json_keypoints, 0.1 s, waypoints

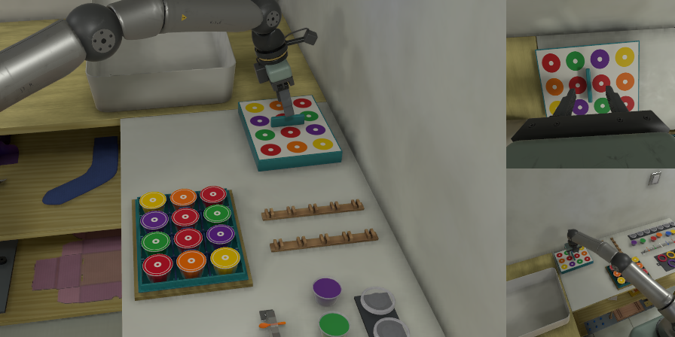R 754 302 93, 25 0 -97, 4 -100 1, 57. Camera 471 -909 843, 14 79 -60, 99 -17 1
{"arm": {"points": [724.6, 302.0, 209.0, 752.9, 340.7, 92.5, 755.9, 264.2, 93.0]}}

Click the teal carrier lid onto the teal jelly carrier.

{"arm": {"points": [729.5, 304.4, 202.2, 758.9, 343.5, 86.1, 761.7, 267.0, 86.4]}}
